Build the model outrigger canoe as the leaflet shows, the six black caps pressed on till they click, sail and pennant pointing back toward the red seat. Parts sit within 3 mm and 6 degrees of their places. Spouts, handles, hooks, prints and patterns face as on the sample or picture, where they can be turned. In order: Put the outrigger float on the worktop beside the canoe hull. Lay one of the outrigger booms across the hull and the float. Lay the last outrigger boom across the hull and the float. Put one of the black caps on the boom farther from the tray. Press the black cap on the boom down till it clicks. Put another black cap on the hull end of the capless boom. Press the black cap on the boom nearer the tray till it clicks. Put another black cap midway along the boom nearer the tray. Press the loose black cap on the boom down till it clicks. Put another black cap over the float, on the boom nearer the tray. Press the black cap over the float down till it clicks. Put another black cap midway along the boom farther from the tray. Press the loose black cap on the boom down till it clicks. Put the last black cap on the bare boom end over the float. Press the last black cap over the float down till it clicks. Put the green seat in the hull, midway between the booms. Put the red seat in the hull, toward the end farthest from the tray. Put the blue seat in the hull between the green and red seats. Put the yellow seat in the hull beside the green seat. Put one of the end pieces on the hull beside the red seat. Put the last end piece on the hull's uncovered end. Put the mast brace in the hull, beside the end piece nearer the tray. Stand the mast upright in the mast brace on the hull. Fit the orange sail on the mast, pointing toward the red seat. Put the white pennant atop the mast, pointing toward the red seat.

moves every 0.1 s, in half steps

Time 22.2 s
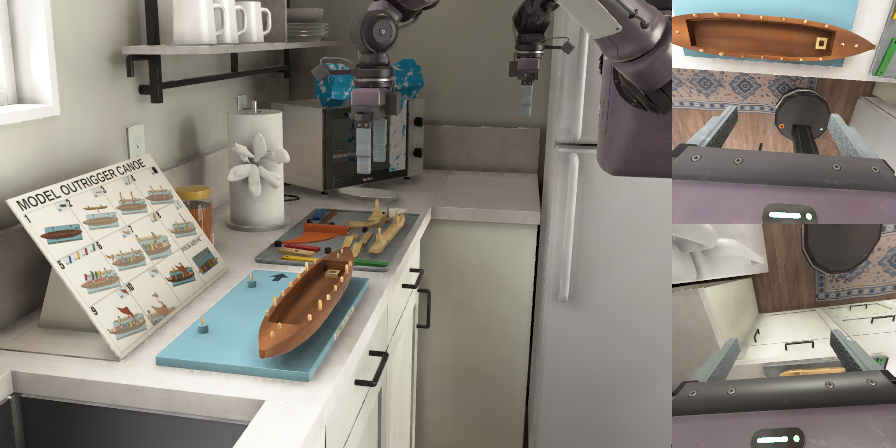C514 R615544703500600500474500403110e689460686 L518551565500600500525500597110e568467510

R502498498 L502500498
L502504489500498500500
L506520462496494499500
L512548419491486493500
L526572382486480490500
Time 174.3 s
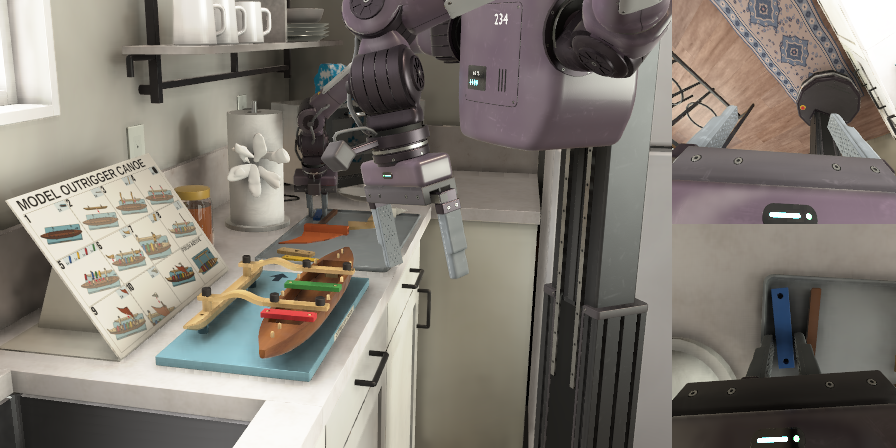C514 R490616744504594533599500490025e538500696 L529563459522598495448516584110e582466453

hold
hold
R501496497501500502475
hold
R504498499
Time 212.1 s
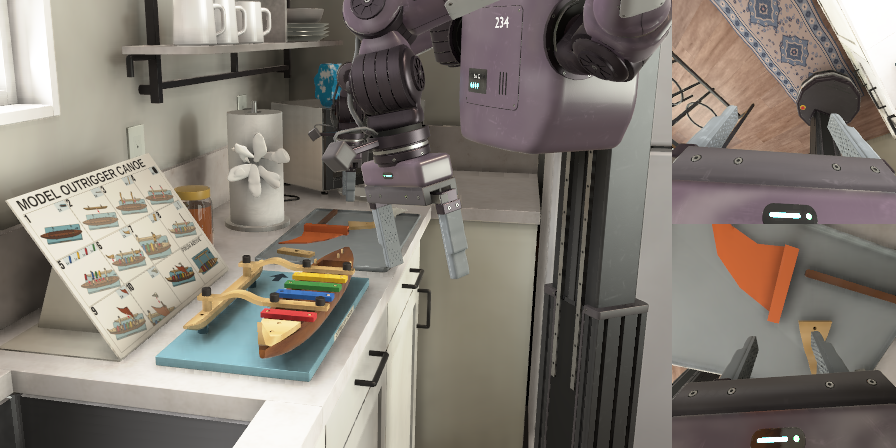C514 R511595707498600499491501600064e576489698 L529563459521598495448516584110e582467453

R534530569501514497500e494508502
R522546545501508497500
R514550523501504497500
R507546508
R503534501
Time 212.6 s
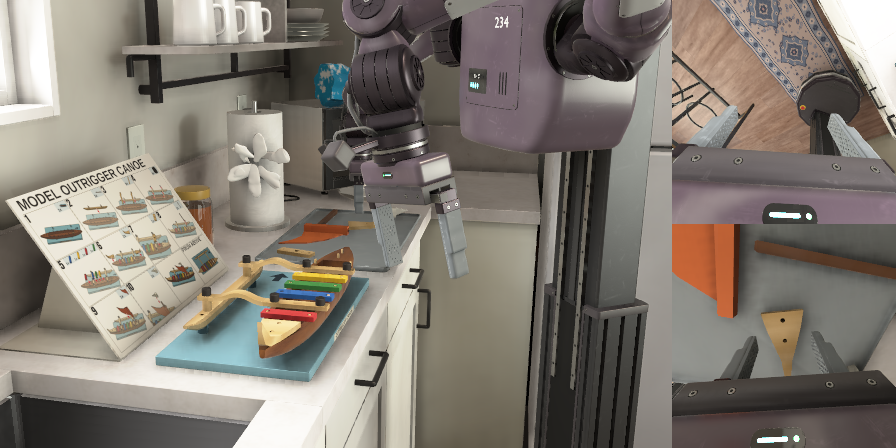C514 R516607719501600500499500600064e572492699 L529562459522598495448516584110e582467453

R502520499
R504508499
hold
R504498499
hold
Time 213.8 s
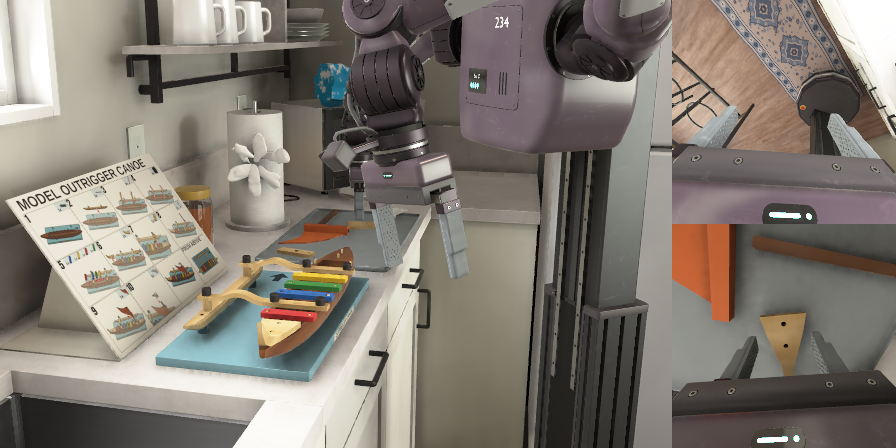C514 R517610718500600500499500600064e570492699 L529562459521598495448516584110e582467453

R502528499501498502500e488516502
R501528497
R504522499
R502510499
hold
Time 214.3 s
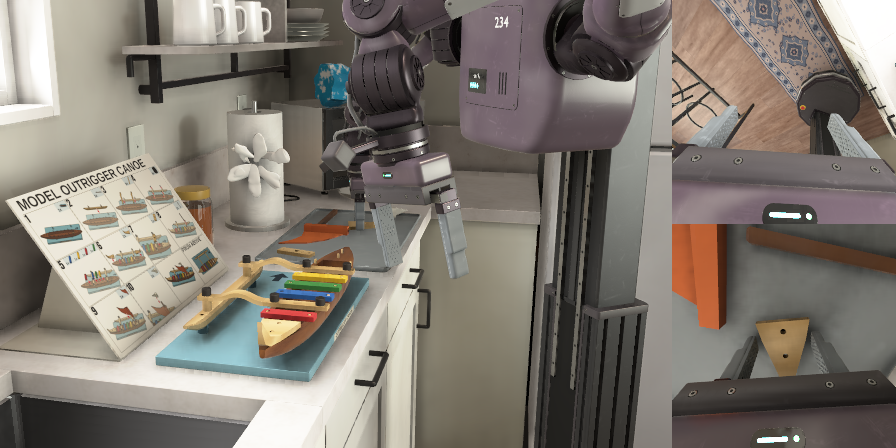C514 R517617719500600500498500600064e568495699 L529562459522598495448516584110e582467453

R501498497
R504498499500500500497
hold
hold
R502498499500500500497
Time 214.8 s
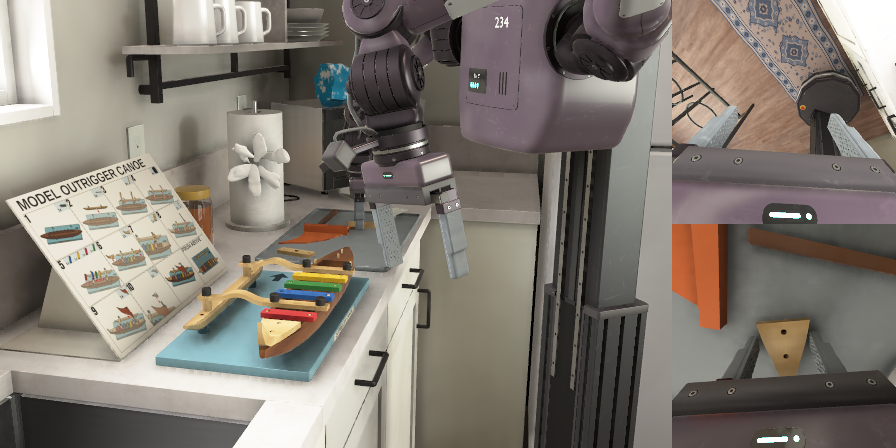C514 R517616718500600500498500600058e568495699 L529562459521598495448516584110e582467453

hold
R502498499500500500497
hold
R504498499500500500497
hold
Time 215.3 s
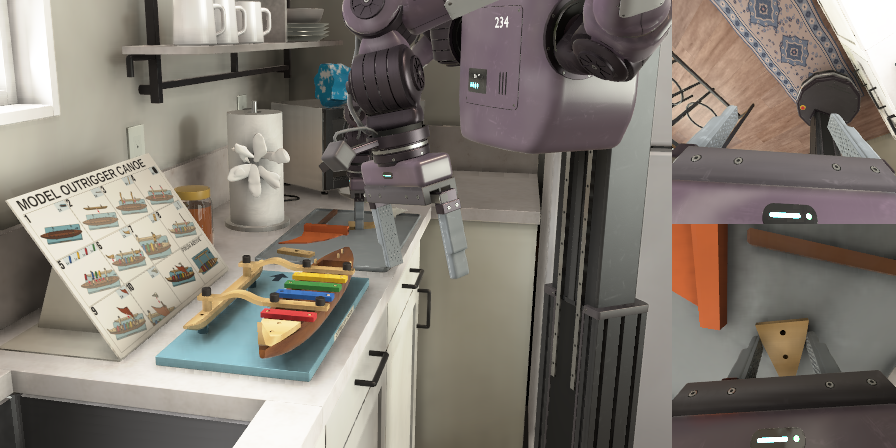C514 R517616718500600500498500600053e568495699 L529563459521598495448516584110e582467453

R502498499501500502497
hold
hold
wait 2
R503478497
R501454491500498500500
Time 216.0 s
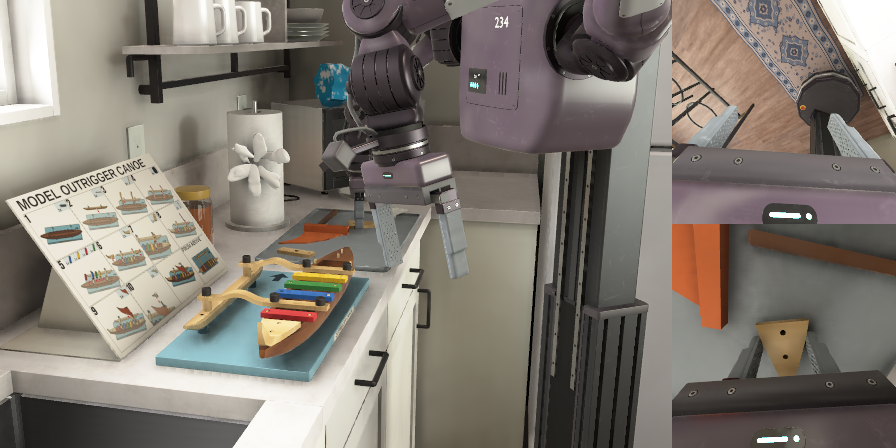C514 R516615718499600500498500600052e569494699 L529562459522598495448516584110e582467453

R494444470500492500500e524484496
R484446442500482500500e516488497
R476460411500470500500e504490499
R465476387500462500500e482496502
R464482377500458500500e465504504
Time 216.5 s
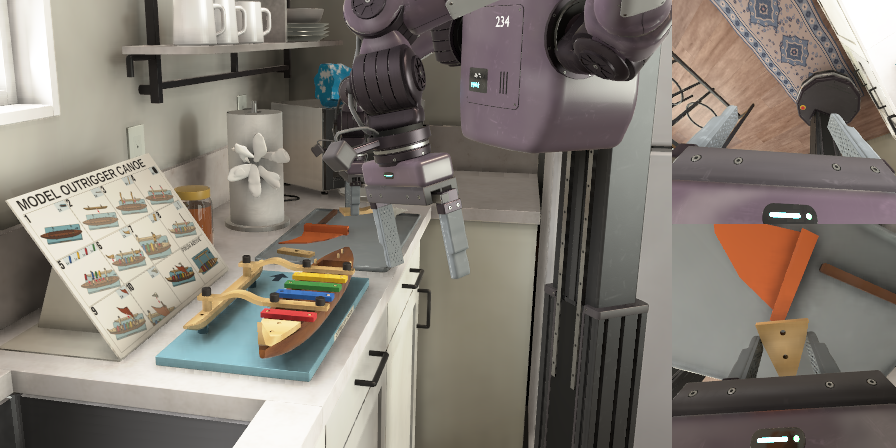C514 R511603700499600500477500597052e572491699 L529563459521598495448516584110e582466453

R466482376499458498500e455506505
R468482376500458500500e446512504
R471482374500458500500e437518503
R475482373500458500500e423520499
R475480373498458501500e413520494
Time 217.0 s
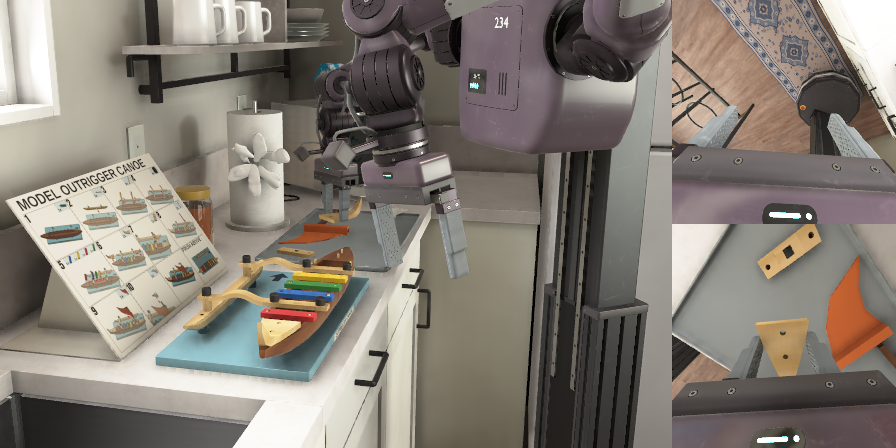C514 R502599668500600501443499582052e557494699 L529562459521598495448516584110e582467453

R479482372500458500500e402524487
R483482372500458500500
R490482374499458498500
R497482376499460498500
R507484385498462501500
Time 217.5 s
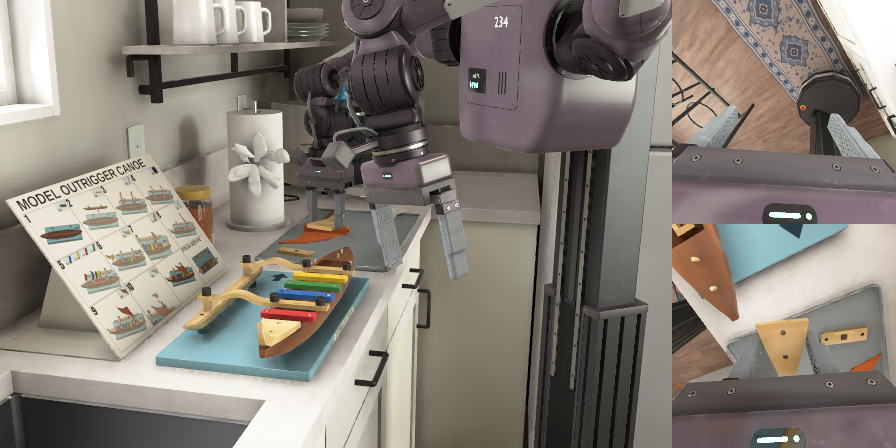C514 R497594630500600500413500550052e528500691 L529563459522598495448516584110e582466453

R515486397498468501500
R527488412500474500500
R530492428500478500500
R527502444498482501500e449502450
R522512459498486501500e460498457
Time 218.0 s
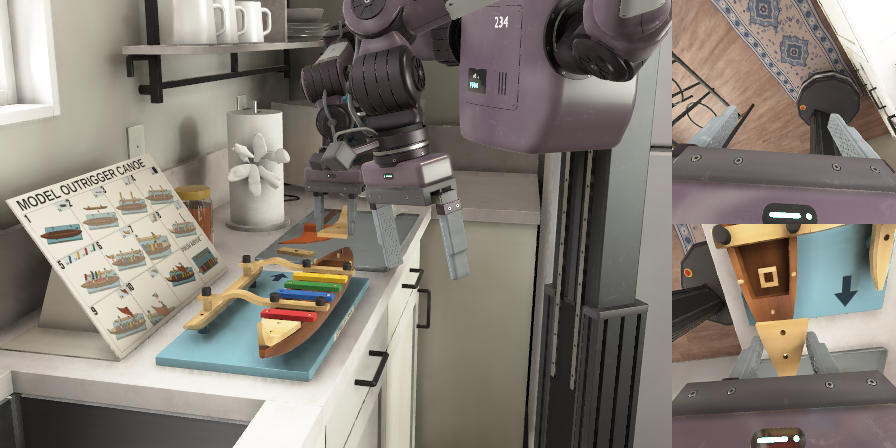C514 R503592607500600500404500527052e508503677 L529563459521598495448516584110e582467453

R512516479e475498471
R506518494500498500500e488506485
R503510501e496506495
hold
R501500502
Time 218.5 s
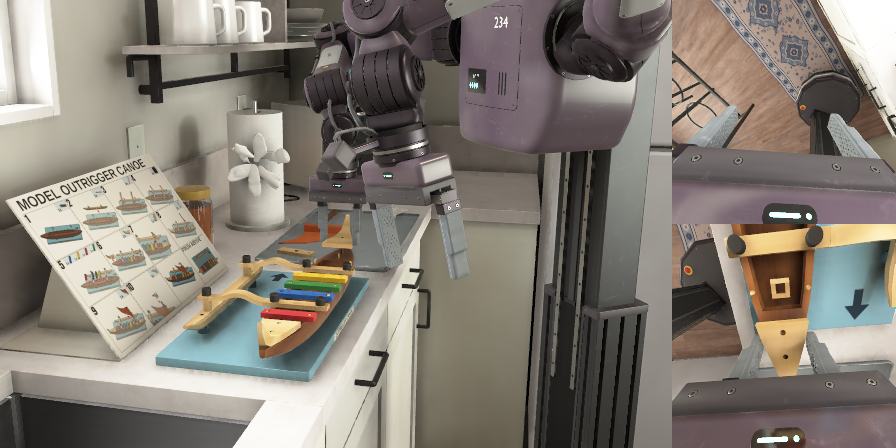C514 R504595604500600500403500523052e505504674 L529563459521598495448516584110e582467453

hold
hold
R503508501
R503516503500502500500
R501518504
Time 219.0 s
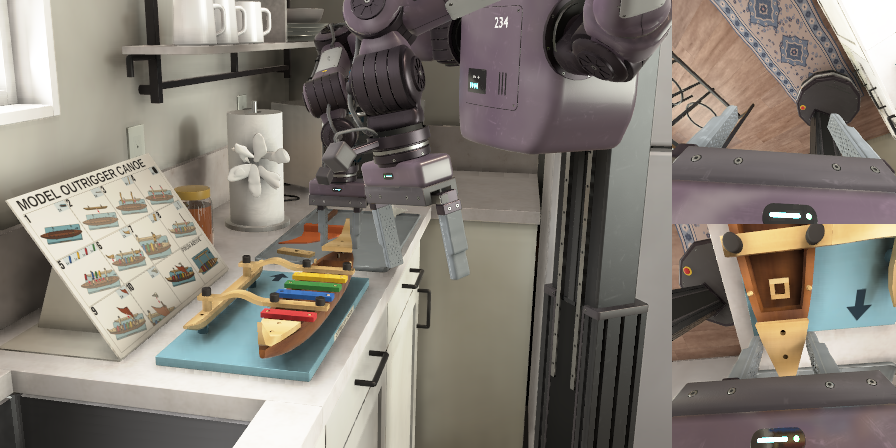C514 R504598604500600500403500524052e505505674 L529563459521598495448516584110e582467453

R501518504
R503516501
R503514501
R503508501
hold
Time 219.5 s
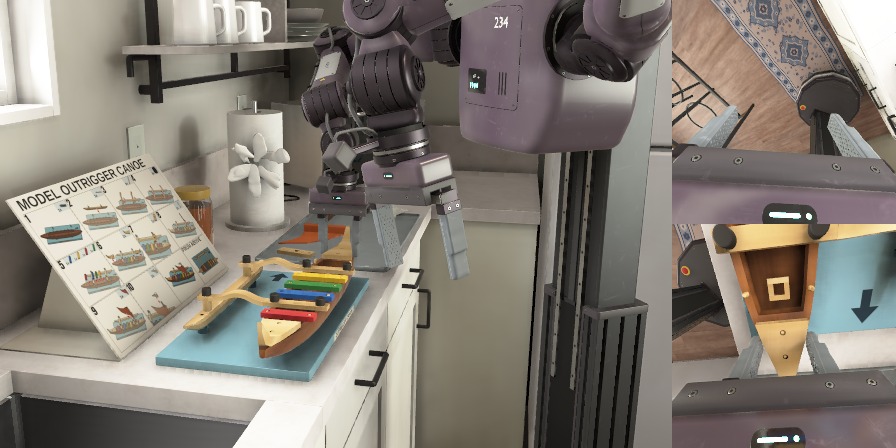C514 R504601604500600500403500524052e505506673 L529563459521598495448516584110e582467453

hold
R503500501500500500509
hold
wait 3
R500500500
hold
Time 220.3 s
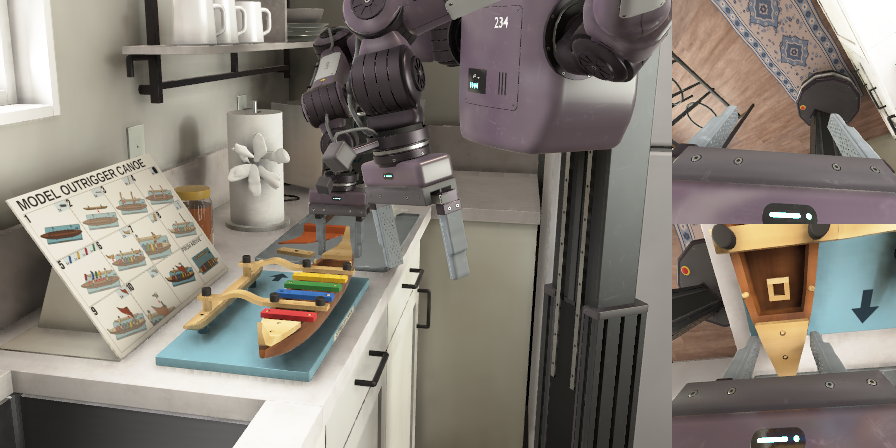C514 R504602604500600500403500524061e505506673 L529563459521598495448516584110e582467453

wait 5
R503500503
hold
hold
hold
R501476502500502500500
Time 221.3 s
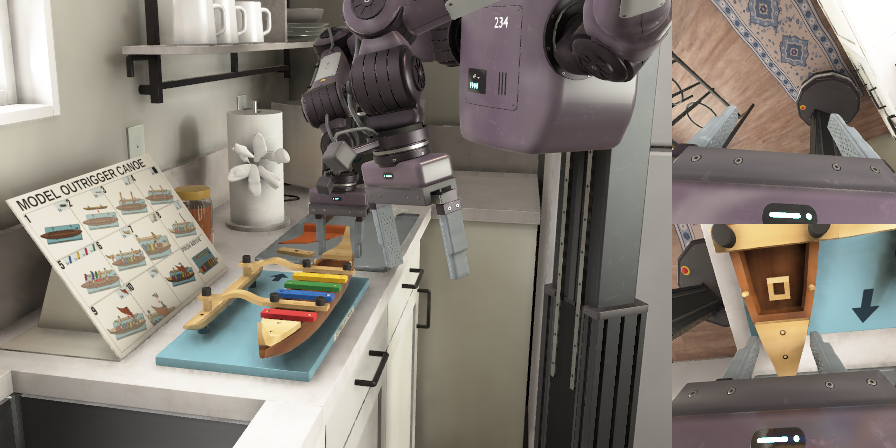C514 R505601605500600500403500524061e505506673 L529563459521598495448516584110e582467453

R498456507500506500497
R491452524500522500500
R483460542500540500500
R477478557500552500497
R473496564500560500500
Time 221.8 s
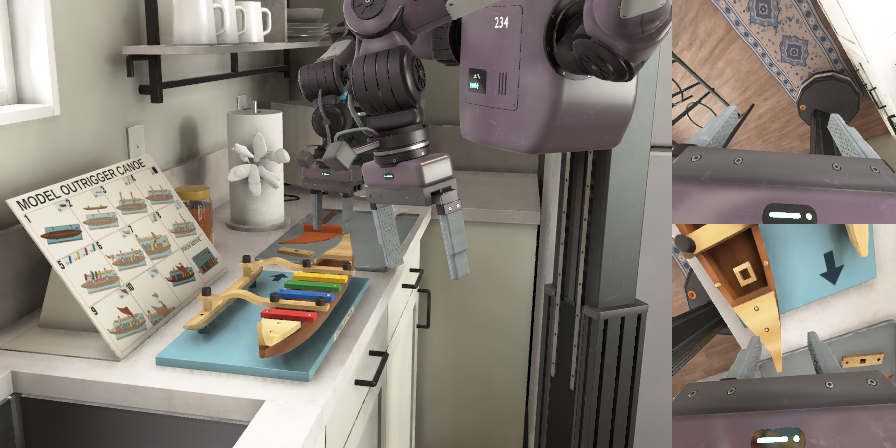C514 R501592613500600500413500550056e513502682 L529563459521598495448516584110e582467453

R472504565500564500497
R470506565500564500500
R470506565500564500497
R472504565500564500500
R473504564500564500497
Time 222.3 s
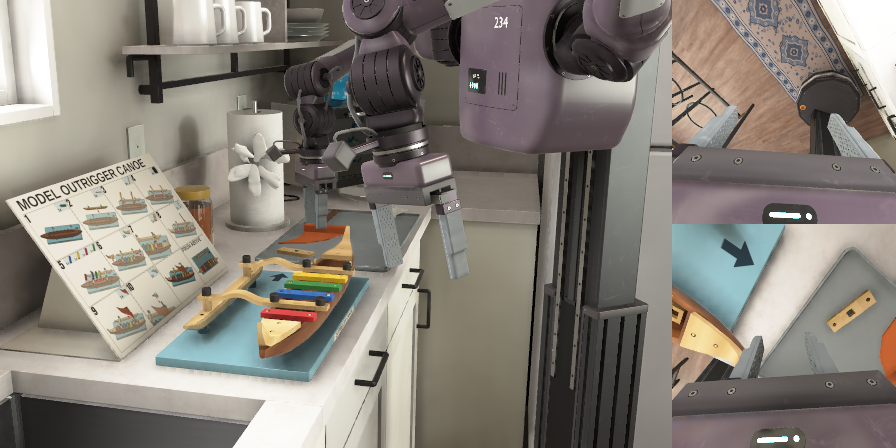C514 R491593633500600499464501593047e527500691 L529563459521598495448516584110e582467453

R473506564500562500500
R472506565503562501497
R472506565503562501500
R473510562500562500497
R475518557500558500500
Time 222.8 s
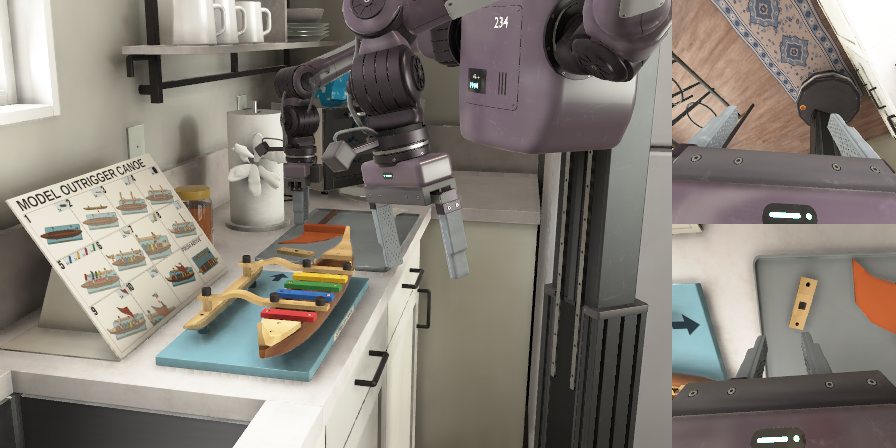C514 R483596650500600500524500597041e534499695 L529563459521598495448516584110e582467453

R479532550501548502497
R485546537501536502500
R493548522500520500500
R499546509500508500500
R501534502
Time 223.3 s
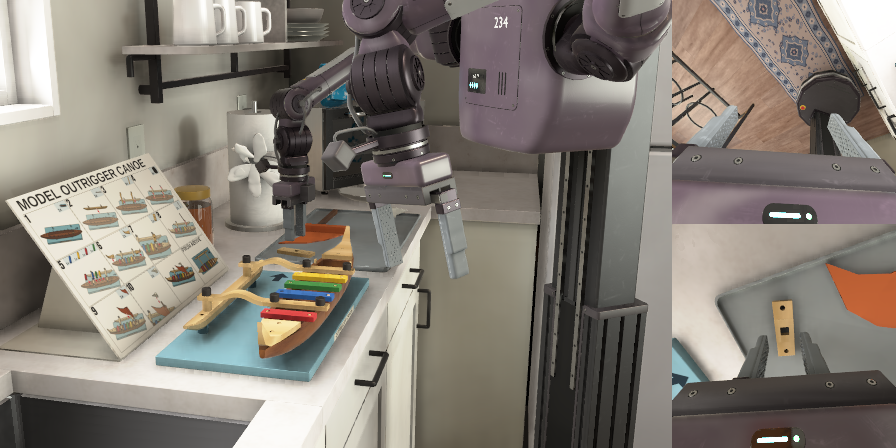C514 R480607657500600500546500589038e532500694 L529562459521598495448516584110e582467453

R502522499
R503510497501500502500
hold
hold
hold
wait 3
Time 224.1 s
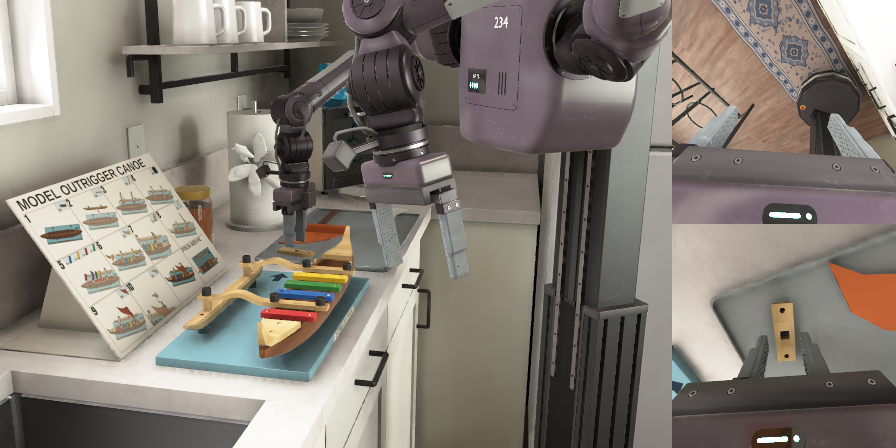C514 R480611657500600500546500589038e531500693 L529563459521598495448516584110e582467453

hold
R501498497
hold
R502498499
hold
R504504501
R504518501
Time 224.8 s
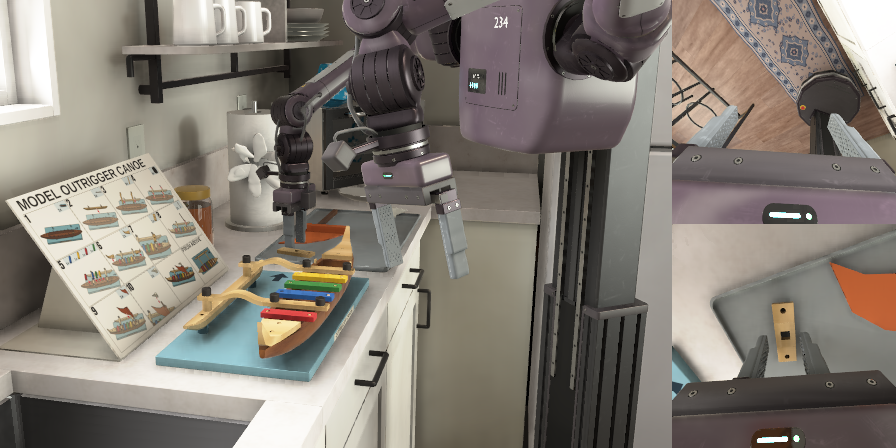C514 R480612657500600500546500589038e531500693 L529563459521598495448516584110e582467453

R504526501499502498500
R503524501
R502514499500500500500
R503504501
hold
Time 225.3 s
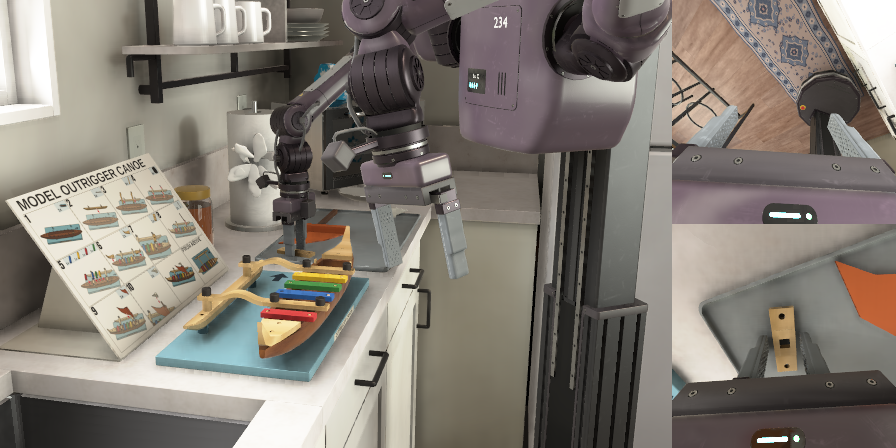C514 R480616658501600500547500588038e529502692 L529563459522598495448516584110e582467453

hold
R504498499500500500462
hold
hold
hold
hold
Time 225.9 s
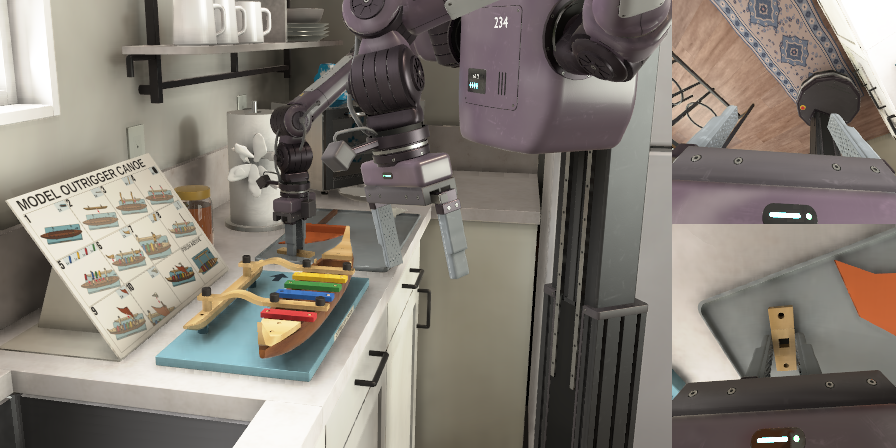C514 R480616658501600500547500588026e529502692 L529563459521598495448516584110e582467453

R502498499
hold
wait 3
R503478497
R503458490
R508452468500496500500
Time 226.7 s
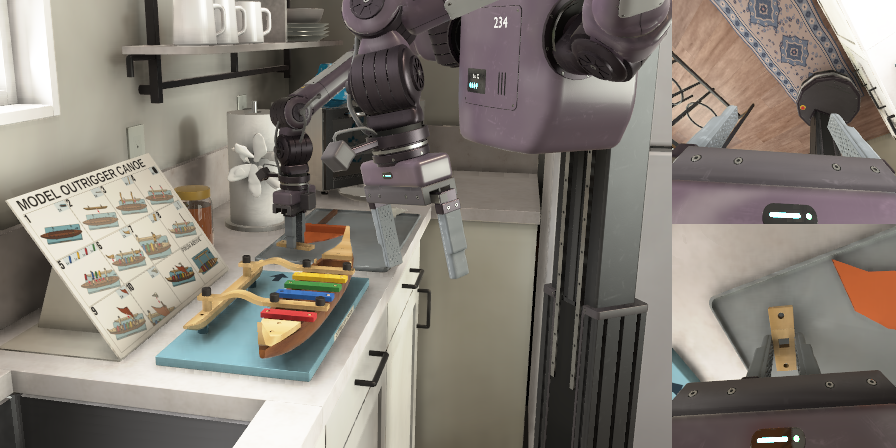C514 R480611656500600500547500589025e530501693 L529562459522598495448516584110e582467453

R514456436500492500500
R519458407502490499500
R522460387500490500500
R526460379500488500500
R528460380500488500500
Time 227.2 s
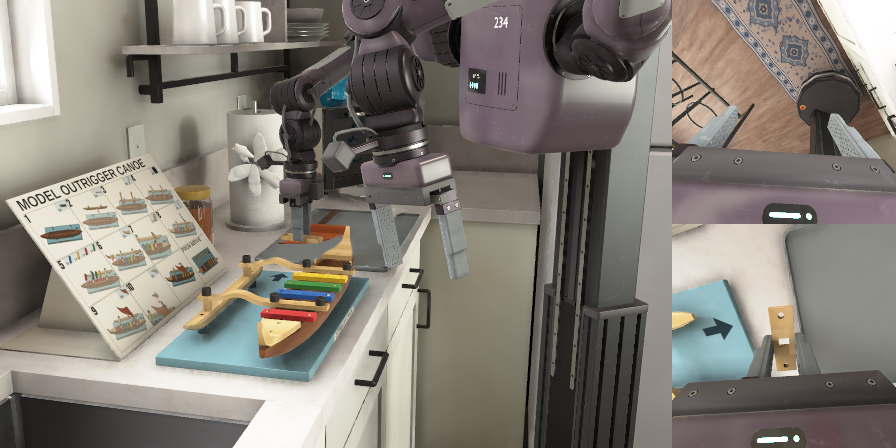C514 R485599628500600500537500593025e522503688 L529563459522598495448516584110e582467453

R529458382500488500500e425510443
R534460385500488500500e421506432
R537462392500488500500e424494427
R541468403500490500500e430476425
R543476422500492500500e442466429
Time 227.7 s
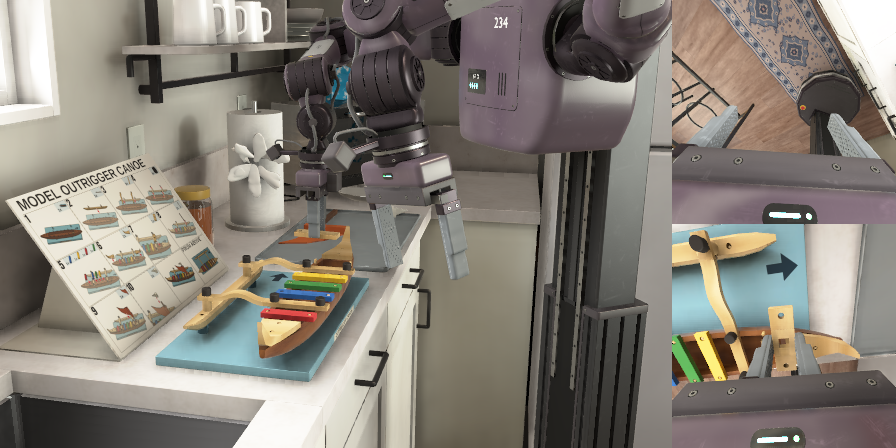C514 R493590600500600500528500596025e502502670 L529563459521598495448516584110e582467453

R544486438499492498500e454470435
R535508460e468482450
R522528478498498501500e482498466
R510530492498498501500
R504524501
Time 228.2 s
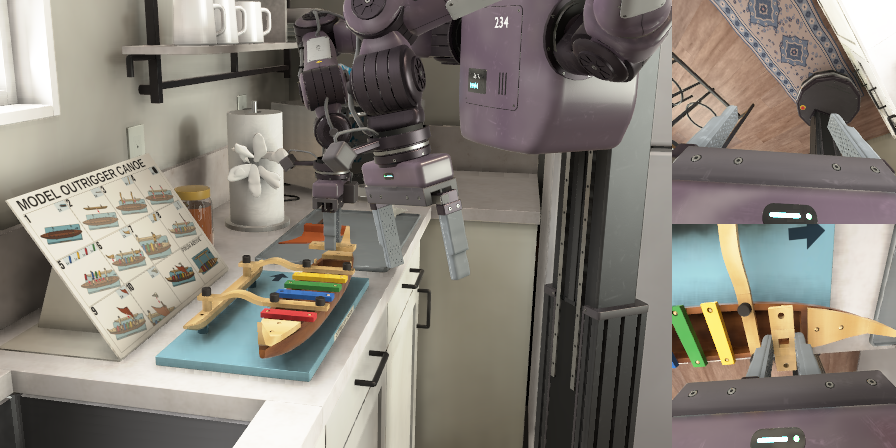C514 R501593590500600500524500597025e495498658 L529563459521598495448516584110e582467453

R501512502
hold
hold
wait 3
R501500504
hold
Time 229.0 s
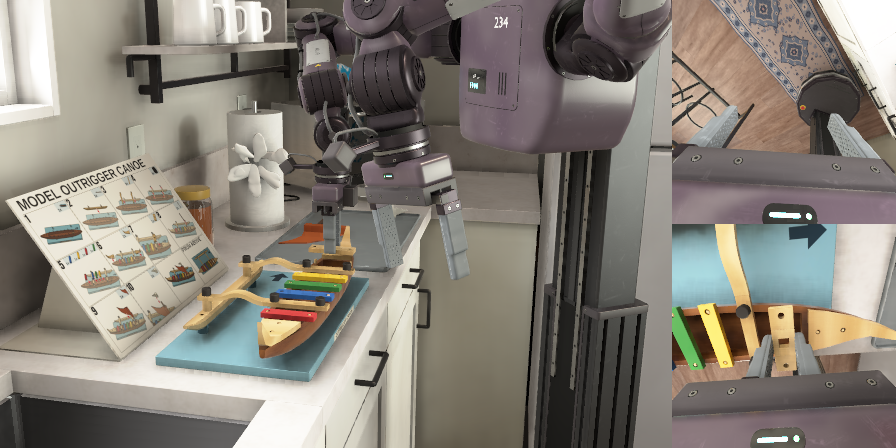C514 R501595590500600500523500597025e495499658 L529563459521598495448516584110e582467453

hold
hold
R503508501
R505516502
R505518502
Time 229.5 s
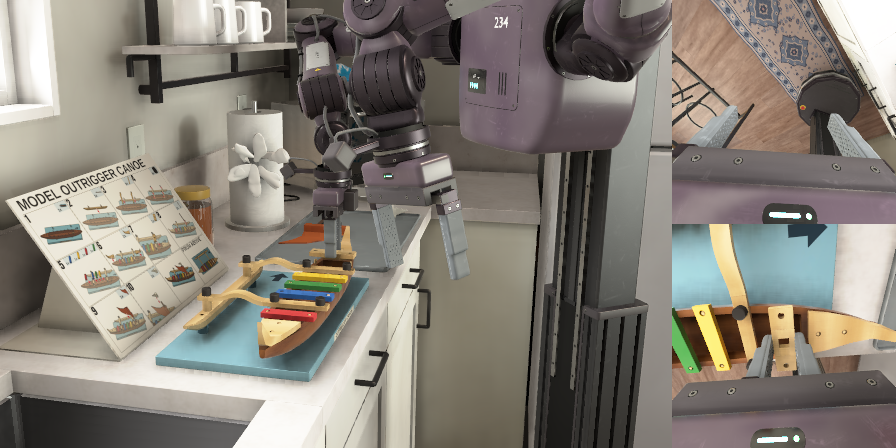C514 R501597590500600500523500597025e495500658 L529563459521598495448516584110e582467453

R503518503
R501518502
R501514502
R503508501
R503502501
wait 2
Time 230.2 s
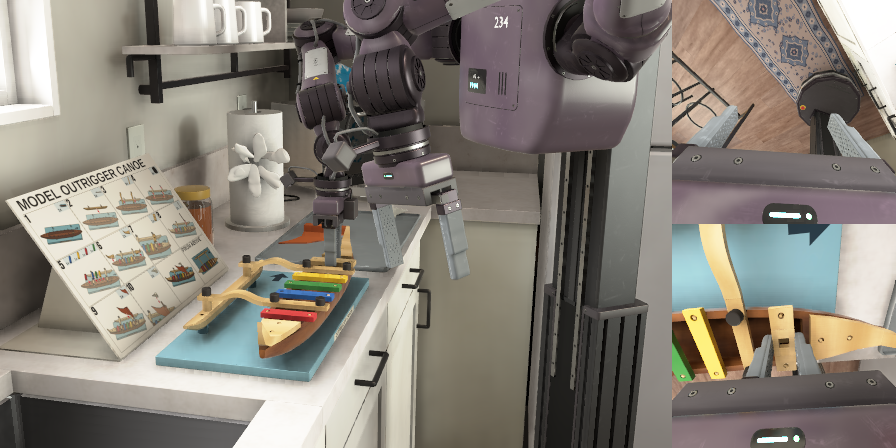C514 R501601590500600500523500597025e494502658 L529563459521598495448516584110e582467453

R503502501500500500510
hold
hold
hold
hold
hold
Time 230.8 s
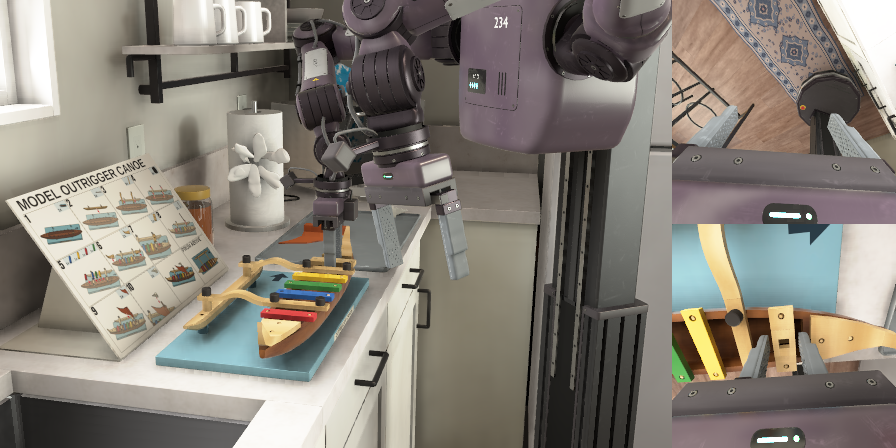C514 R501602590500600500523500597035e494503658 L529563459521598495448516584110e582467453

R501478504
R496460508501502502486
R484466527501510504500
R469482551502516506500
R454496581504524511500
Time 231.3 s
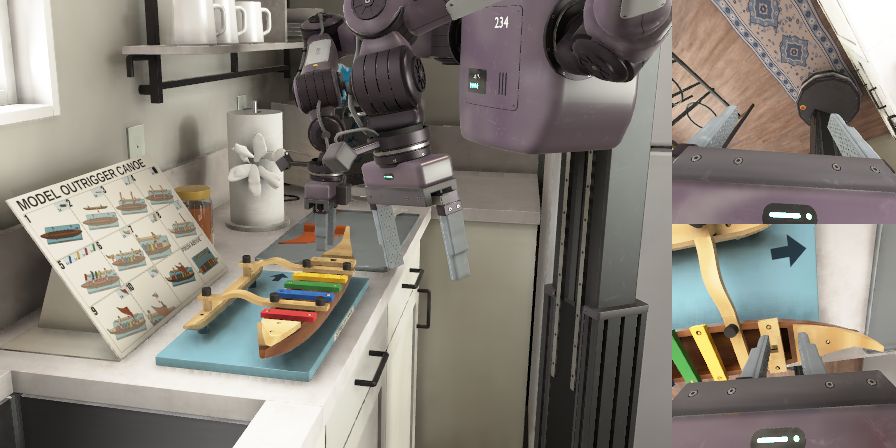C514 R496595598497600501532500595026e498499664 L529563459521598495448516584110e582467453

R448506607505534515500
R453510622507538514500e564498575
R460510628509538514500e568496568
R468508627512540515500
R477508629512540515500
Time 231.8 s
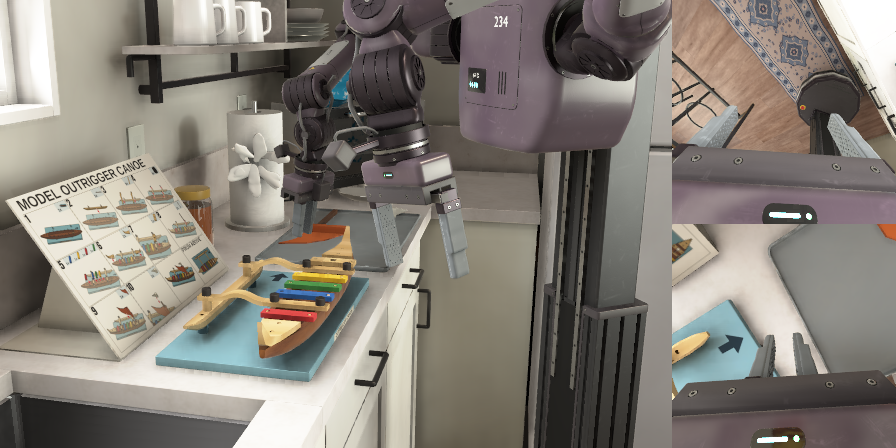C514 R484598632485598513564500577021e517499685 L529562459521598495448516584110e582466453

R486508632513540514500
R493508634515542514500
R500508633515542512500
R504508634517542511500
R508508633518542511500
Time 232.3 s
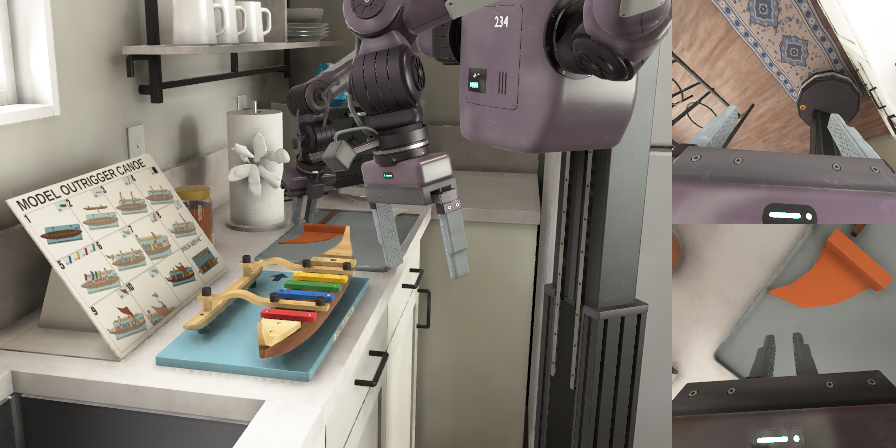C514 R483600666483594531587500549021e536499695 L529562459521598495448516584110e582466453

R512508631518542509500e538504512
R518506633517540507500e535504509
R524506629518540504500e519500506
R527506628520540502500e508504504
R527506622518540502500e499502503
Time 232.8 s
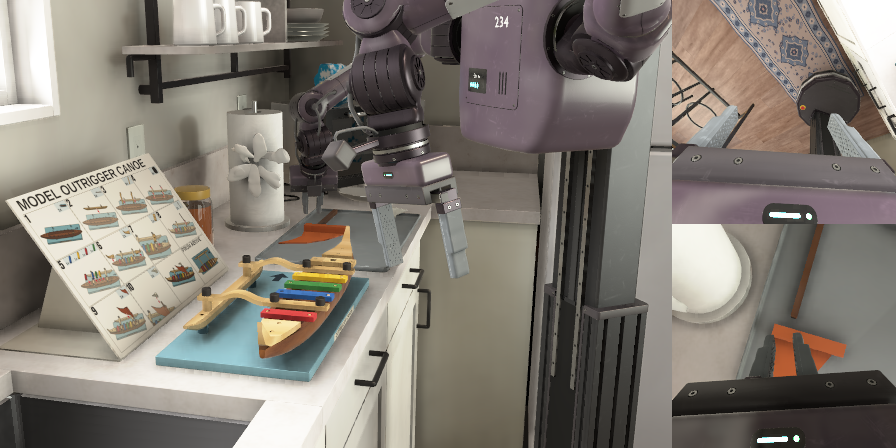C514 R488603706497585552600499507021e545500698 L529562459521598495448516584110e582466453

R528506611518536502500
R528504598515532501500
R525504584513526500500
R523506572512522498500
R519512555508518499500
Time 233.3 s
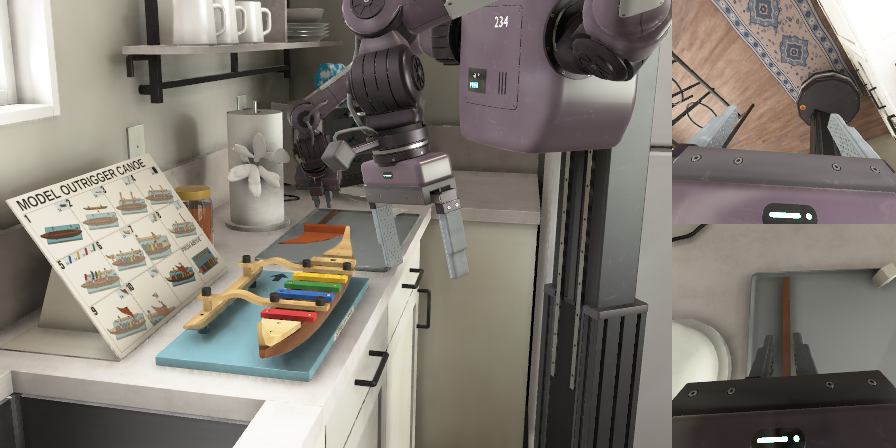C514 R495605731512578561598500480021e541500697 L529562459521598495448516584110e582466453

R513516538506514500500
R509518520
R504518505502502499500
R504510501
hold
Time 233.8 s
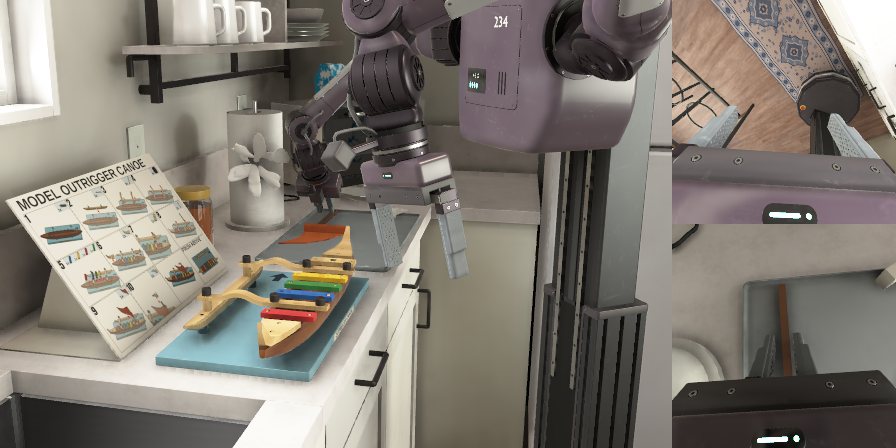C514 R496610735516576563597500476021e535501694 L529563459522598495448516584110e582466453

hold
hold
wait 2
R501496497
R502496495
hold
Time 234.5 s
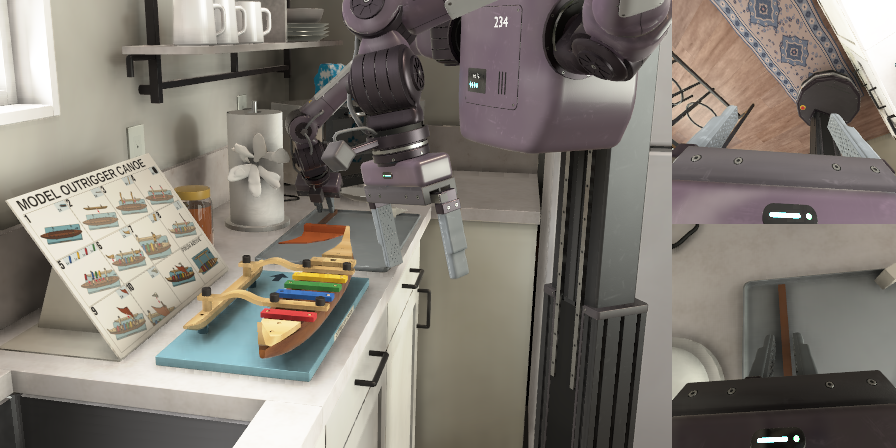C514 R496610735516576562597500476021e535501695 L529563459522598495448516584110e582466453

hold
hold
R505510509
R508522518
R509522520
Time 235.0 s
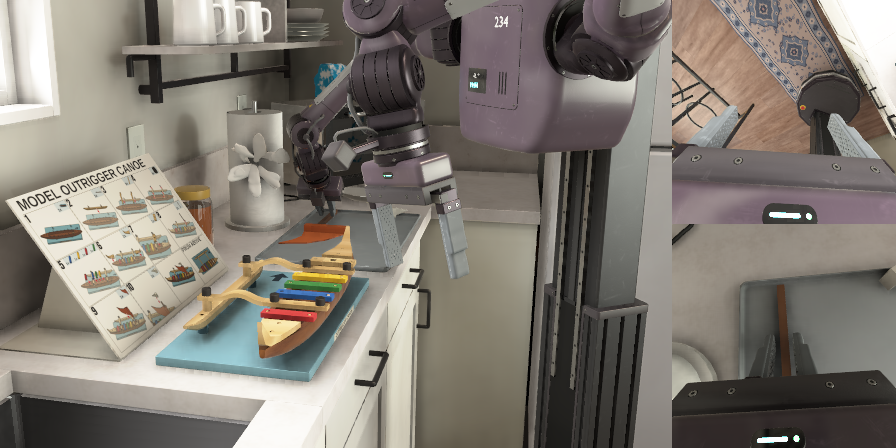C514 R497613737516576563597500476021e533501694 L529562459521598495448516584110e582466453

R507516514
R505508507
hold
R504498499
R504498499499500503479
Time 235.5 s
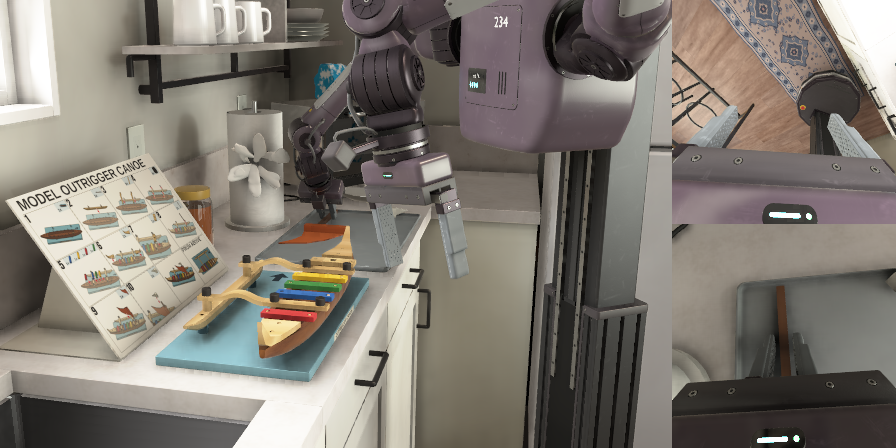C514 R497615739516577562597500476021e531502693 L529563459521598495448516584110e582466453

hold
R502498499500500500500
hold
hold
hold
hold
